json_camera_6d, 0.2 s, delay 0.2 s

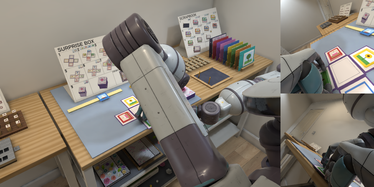R 75 128 998, -70 46 54, -68 -65 -33, 0, tips 30 55 100, 26 60 153, 9 54 93. L 38 119 1028, -8 73 68, 82 -33 46, 27, tips 24 -26 135, 24 -90 137, 9 -56 85. Base. Camera 1548, 0 -79 -61
{"right": {"position": [0.075, 0.128, 0.998], "rotation": [-0.200, 0.606, -0.770, -0.684, -0.650, -0.333], "gripper": 0.000, "thumb": [0.030, 0.055, 0.100], "index": [0.026, 0.060, 0.153], "middle": [0.009, 0.054, 0.093]}, "left": {"position": [0.038, 0.119, 1.028], "rotation": [-0.561, -0.595, 0.575, 0.823, -0.331, 0.460], "gripper": 0.027, "thumb": [0.024, -0.026, 0.135], "index": [0.024, -0.090, 0.137], "middle": [0.009, -0.056, 0.085]}, "base": [0.000, 0.000, 0.000]}

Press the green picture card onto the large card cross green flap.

{"right": {"position": [0.073, 0.130, 1.001], "rotation": [-0.199, 0.606, -0.770, -0.692, -0.644, -0.328], "gripper": 0.000, "thumb": [0.030, 0.055, 0.100], "index": [0.026, 0.057, 0.153], "middle": [0.008, 0.055, 0.094]}, "left": {"position": [0.039, 0.121, 1.029], "rotation": [-0.561, -0.597, 0.573, 0.823, -0.329, 0.463], "gripper": 0.040, "thumb": [0.025, -0.018, 0.141], "index": [0.023, -0.098, 0.143], "middle": [0.008, -0.056, 0.094]}, "base": [0.000, 0.000, 0.000]}
